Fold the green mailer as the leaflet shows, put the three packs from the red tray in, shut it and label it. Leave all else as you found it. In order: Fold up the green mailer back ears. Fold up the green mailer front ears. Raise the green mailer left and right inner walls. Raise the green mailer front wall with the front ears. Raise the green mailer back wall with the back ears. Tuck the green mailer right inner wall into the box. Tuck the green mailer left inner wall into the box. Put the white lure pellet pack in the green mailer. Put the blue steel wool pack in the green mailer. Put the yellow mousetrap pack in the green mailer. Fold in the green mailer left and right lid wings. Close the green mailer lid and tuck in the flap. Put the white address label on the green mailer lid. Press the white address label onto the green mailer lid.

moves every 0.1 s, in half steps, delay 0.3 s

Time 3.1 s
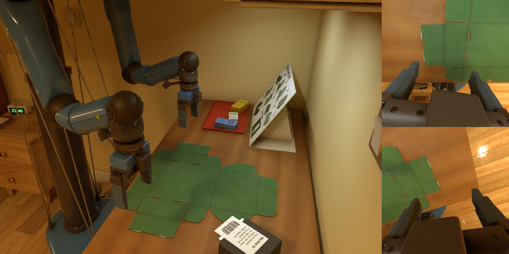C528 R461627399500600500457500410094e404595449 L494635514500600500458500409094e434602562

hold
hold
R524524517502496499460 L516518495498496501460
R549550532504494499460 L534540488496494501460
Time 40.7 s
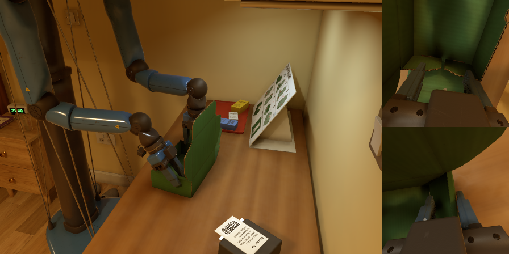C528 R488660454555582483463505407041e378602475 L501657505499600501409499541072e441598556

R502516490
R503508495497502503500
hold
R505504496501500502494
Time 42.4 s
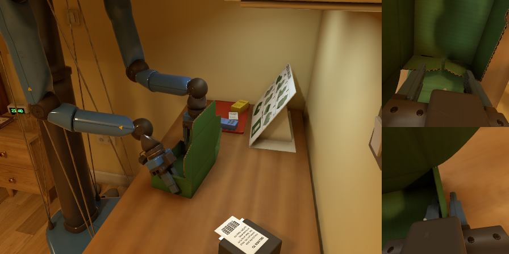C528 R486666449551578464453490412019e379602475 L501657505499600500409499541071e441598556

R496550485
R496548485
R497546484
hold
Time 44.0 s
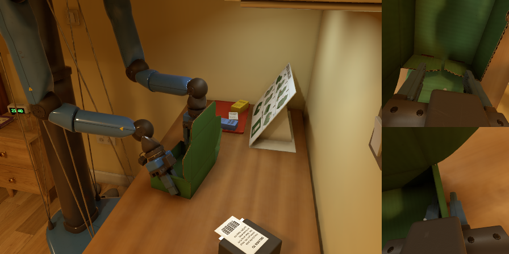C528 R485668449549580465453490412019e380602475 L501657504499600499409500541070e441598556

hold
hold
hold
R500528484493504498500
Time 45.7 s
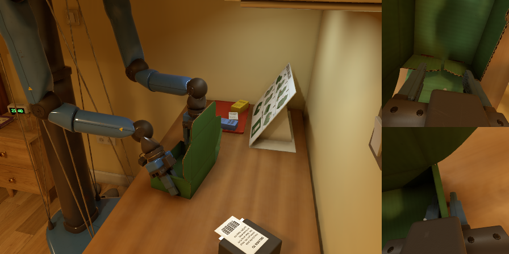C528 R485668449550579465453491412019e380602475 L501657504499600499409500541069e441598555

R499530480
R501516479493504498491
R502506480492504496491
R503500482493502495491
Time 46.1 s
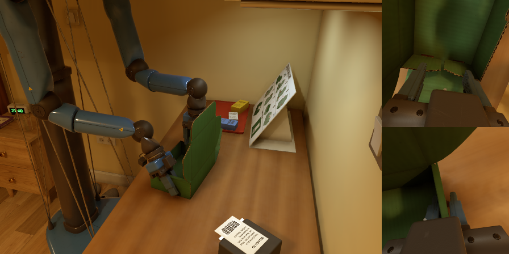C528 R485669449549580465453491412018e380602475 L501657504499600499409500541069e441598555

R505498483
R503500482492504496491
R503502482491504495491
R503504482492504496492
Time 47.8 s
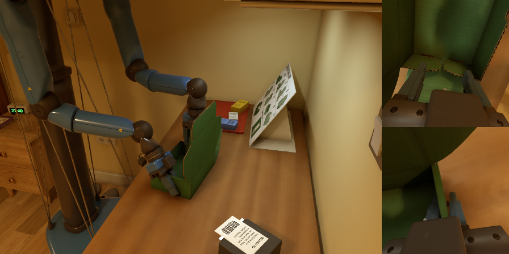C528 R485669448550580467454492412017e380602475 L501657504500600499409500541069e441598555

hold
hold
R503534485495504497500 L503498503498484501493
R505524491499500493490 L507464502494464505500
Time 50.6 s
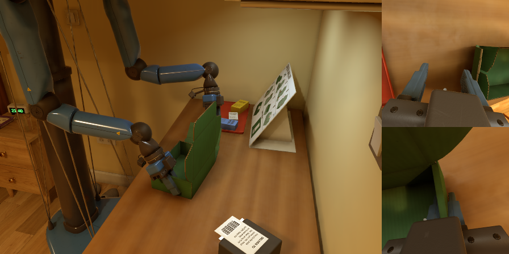C528 R486669450553581475458499409013e379602475 L520652535509591459454468418062e437601571

L494500474500498497500
L477500434499496493500
L466500407497496490500
L468498403496498488500
L472506412496500488500
L481508428496500488500
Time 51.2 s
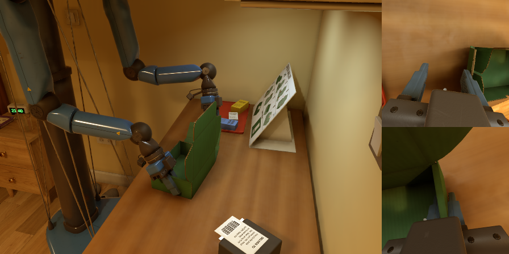C528 R486669450553581475458499409013e379602475 L518652528512591459454469417062e433601570

L485512443496500488500
L487512449496500488500
L487512449499498486500
L488514450505494483500
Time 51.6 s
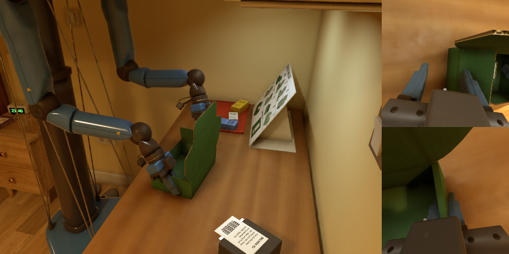C528 R486669449553581474458499409013e379602475 L511652510521588457452471417062e427602570

L493520462510490484500
L498530481515488483500
L503534497515486480460
L508536507515486480500
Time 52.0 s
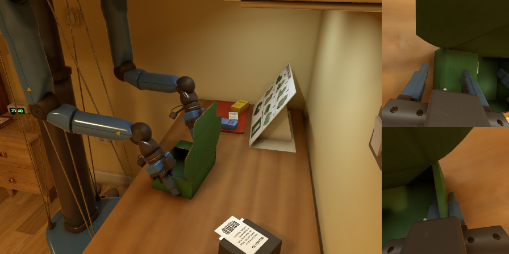C528 R486669449553581474458499409013e379602475 L508654500532585458451477416062e424602570

L511534514513490482500
L513530516507492484500
L511528517506492488464
L510524512509492492500
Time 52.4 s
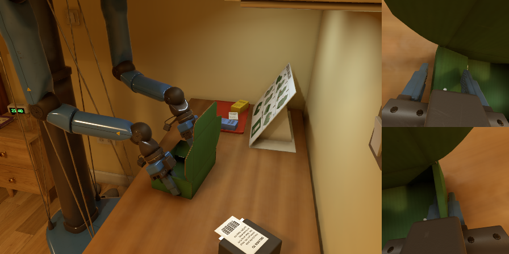C528 R486669449553581474458499409013e379602475 L507660498548583471458493410062e423602570

L511522517513490494474
L514524527519486495500
L514528530522484495500
L512530524
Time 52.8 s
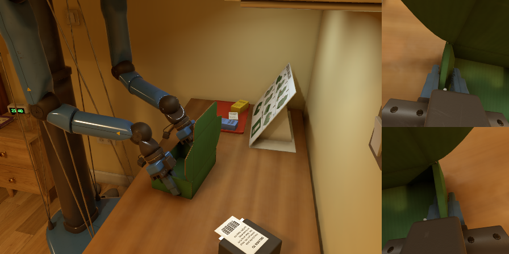C528 R486669449553581474458499409013e379602475 L509664500558578477462500408025e423602571

L509532518
hold
L509536518
L508540519
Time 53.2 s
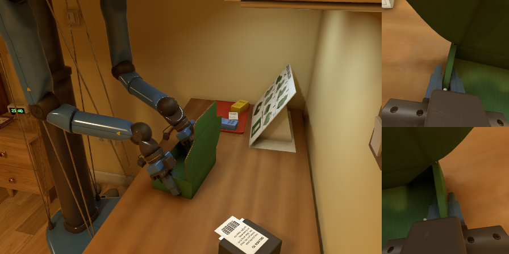C528 R486669449553581475458499409013e379602475 L510664502561577483466507406016e423602570

L509546521511488501507
L509552521
L509560521511488501500
L509566521
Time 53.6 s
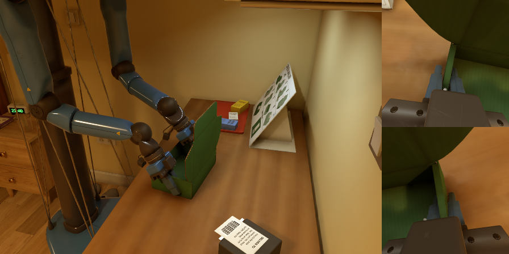C528 R486669449553581475458499409013e379602475 L510664502561577483465507407016e423602570

L509552518
L508550519
L508550519
hold
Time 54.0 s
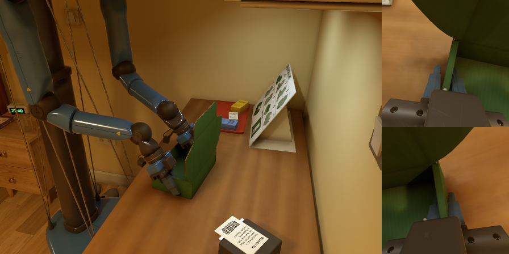C528 R486669449553581475458499409013e379602475 L510668502562577485466509406019e424602569

hold
hold
R503508495497502497521 L508522509504494499516
R506500498500500500500 L506502501500500500500
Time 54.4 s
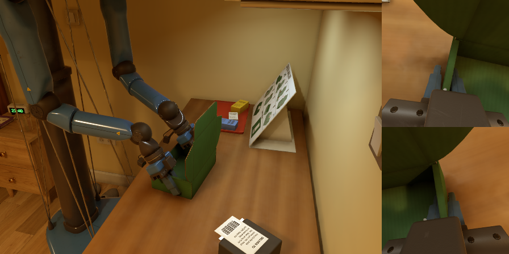C528 R486669449553581475458499409013e380602475 L510668502560578485466509406018e425602568

R506498498 L507496499
R503494497 L506490501
R499476498 L500464500
R497458500 L500432503500498497500
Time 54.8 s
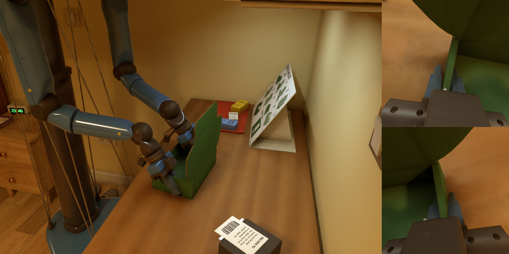C528 R486669450552582476459499409013e379602475 L510669502558580484465507407017e424602569

R500442500 L500408510498496501500
R502432499500498500500 L502404524497488505500
R501426494498490501500 L503436562489468519500
R497424490496480501500 L505474599482448532531
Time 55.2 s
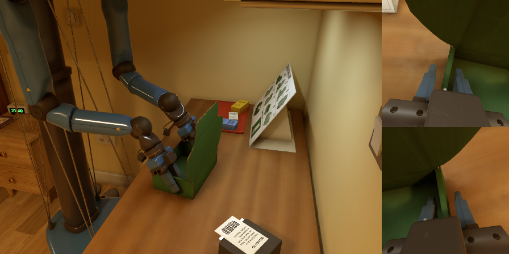C528 R486662449553581475458499409034e378602475 L510658502560579485466508406034e423602570

R493430482494466502500 L510494611478438536500
R490440475493454503500 L516498606476434534500
R490450472493450503500 L526500600478434533500
R490454472493448503500 L535502595478432530500
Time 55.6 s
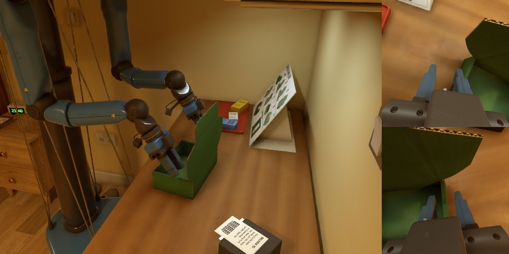C528 R486645448555581480469497405034e376602475 L511646518549587493494495400034e421602573

R489456470493448503500 L545504594480430526500
R490458472493448503500 L555506594483430524500
R490458475494448505500 L562506596488432520500
R493460475494448505504 L568506597492434519500
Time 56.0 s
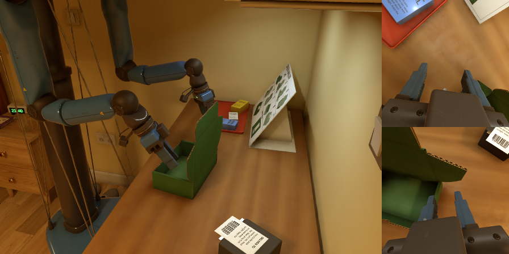C528 R483633441557582497508491401034e377602474 L518646540529596496546483413065e426602571

R505468481493448503500 L568508597498438517500
R520478486491448505500 L566508598503444516500
R538488493491448505500 L564508595506450513500
R547496498493450503500 L557506590509456511500
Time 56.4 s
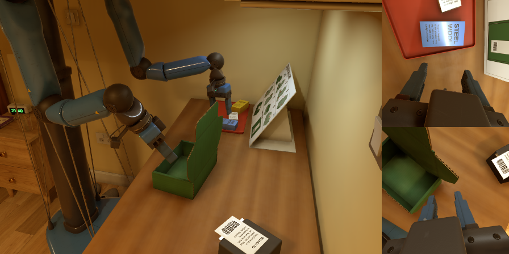C528 R481625436553584513542488410034e386601468 L530647558516599498582486444065e442600570

R544500500494460502500 L545506572506466508500
R534500501497470503500 L531504552505476506500
R516500500498484501500 L514500527504488502500
L503498507
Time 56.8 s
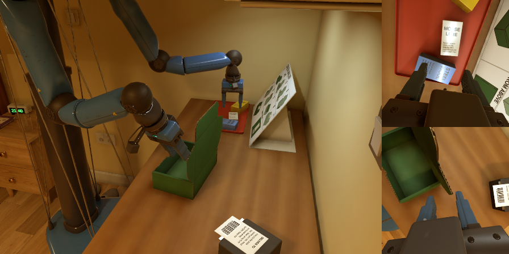C528 R490622434541587528576484438038e400597459 L545649581503600507599498483065e461592574

L497498500500500500500
hold
R500500500500500500500
hold
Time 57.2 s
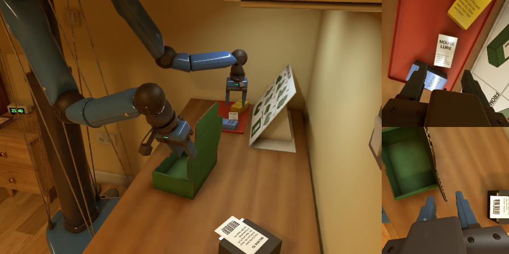C528 R493622434537587531583484446038e406594456 L548649586501600509600500491065e468589576

hold
L498500501
hold
hold
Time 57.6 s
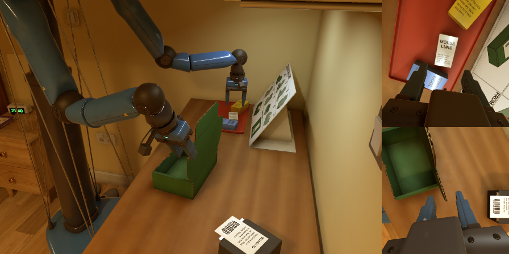C528 R493622434537587531583484446038e406594456 L548649586501600508600500491065e468589576

hold
hold
L502526519
L504554533500502500500
L503568526
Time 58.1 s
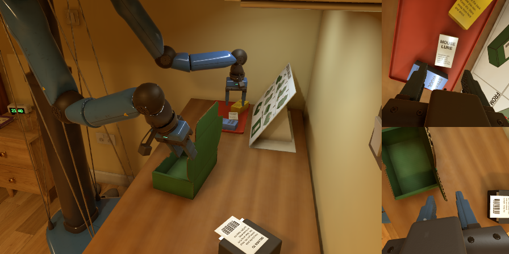C528 R493622434537587531583484446038e406594456 L548649586501600508600500491065e468589576

L501572514
L501566507
L501550504
L501524502
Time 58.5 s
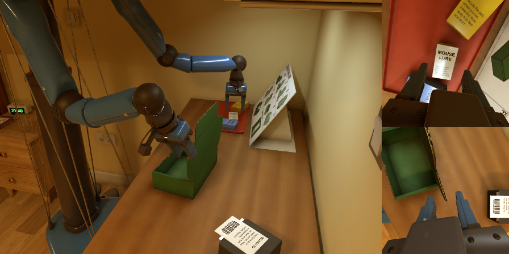C528 R493622434537587531583484446038e406594456 L549659591500600508600501490065e470587578

L500506500
hold
L497498500500502500493
hold
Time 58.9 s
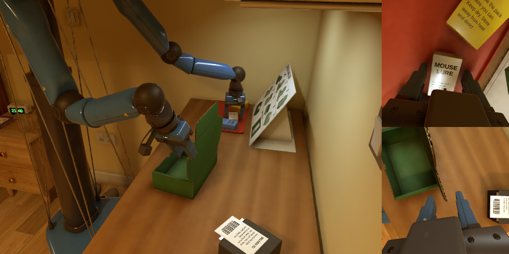C528 R493622434537587531583484446038e406594456 L549671592500600508600501490065e474585579

L500500500
L500500500500500500493
hold
L500500500500500500493
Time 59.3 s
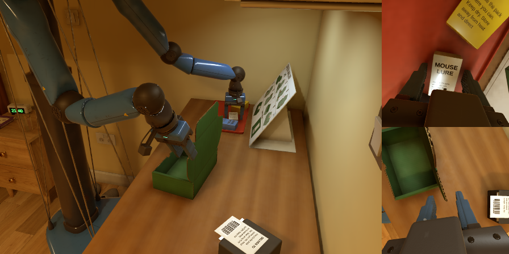C528 R493622434537587531583484446038e406594456 L548670592501600508599500489065e473585579

hold
L500498500500500500493
hold
hold
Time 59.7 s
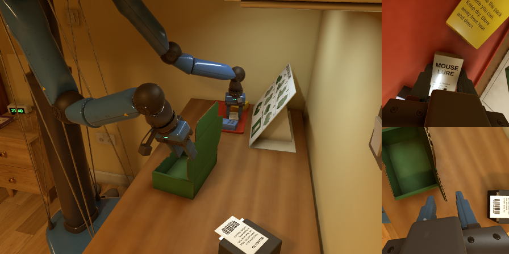C528 R493622434537587531583484446038e406594456 L549671592500600508599500489046e473585579

hold
L500500500500500500493
L500500500500500500504
hold
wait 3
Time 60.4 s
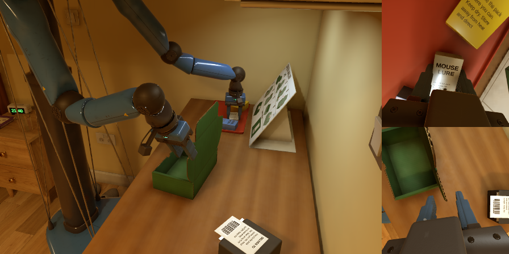C528 R493622434537587531583484446038e406594456 L549671592500600508599501489044e474585579

hold
hold
hold
L498496501
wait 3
L499464496
L494432487
L475430450500504500500
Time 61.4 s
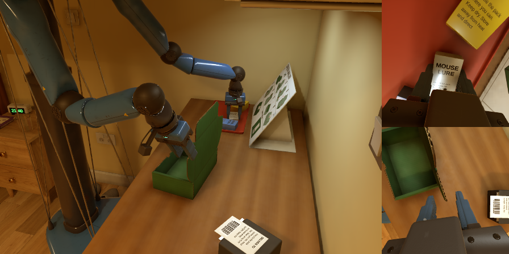C528 R493622434537587531583484446038e406594456 L548670592500600508599500489044e473585579

L457440411500508500500
L446450392500508500500
L445456387500512500500
L442462387500530503500
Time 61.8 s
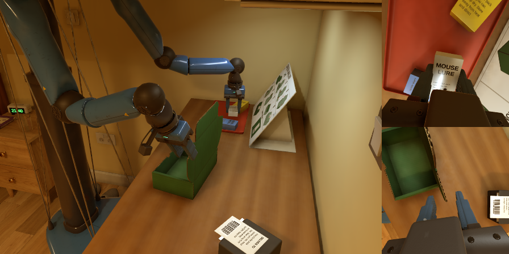C528 R493622434537587531583484446038e406594456 L545657585501600508599500487044e467589576

L442470390500548503500
L448480403498564501500
L451488414498574501500
L453492420498580501500
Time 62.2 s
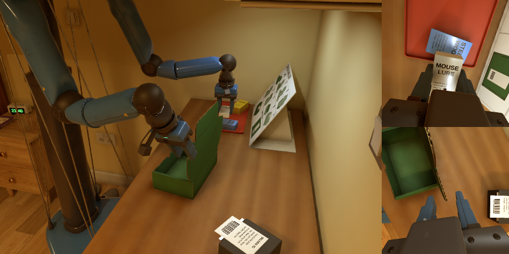C528 R493622434537587531583484446038e406594456 L533648560503600509595500470044e454596568

L456494420500580500500
L455494418500580500500
L454494414498578501500
L449496402498568501500
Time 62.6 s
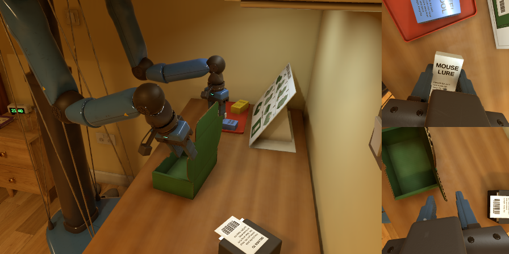C528 R493622434537587531583484446038e406594456 L522645541507600506564500423044e445598565

L447496386500556500500
L446498379500544500500
L449500377498534501500
L449500377498530501500
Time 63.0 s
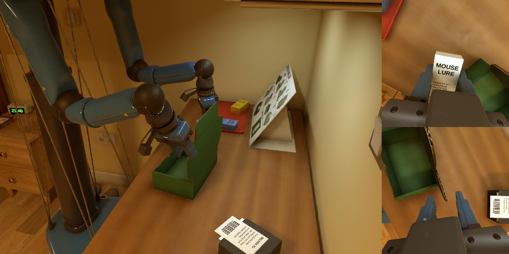C528 R493622434537587531583484446038e406594456 L511644520509600502514500401044e439599562

L449498377498530501500
L449498377498530501500
L450500378498530501500
L452512387498528501500
